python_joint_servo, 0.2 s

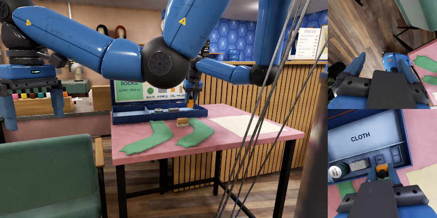R joints 20 -7 110 -10 -87 30, 422 -378 96, 22 -26 -94, -77 -64 0, 33. L joints 18 22 93 0 -114 -18, 528 365 182, 0 0 -100, 0 -100 0, 94. Torso joints 767. Base. Camera 67 591 309, 46 -85 -25, -88 -48 0
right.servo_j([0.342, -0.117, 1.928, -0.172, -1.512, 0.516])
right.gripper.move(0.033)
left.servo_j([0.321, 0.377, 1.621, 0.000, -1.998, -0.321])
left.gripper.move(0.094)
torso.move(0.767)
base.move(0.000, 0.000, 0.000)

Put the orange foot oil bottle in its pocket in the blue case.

right.servo_j([0.362, -0.064, 1.818, -0.146, -1.441, 0.438])
right.gripper.move(0.022)
left.servo_j([0.322, 0.376, 1.624, 0.000, -1.999, -0.322])
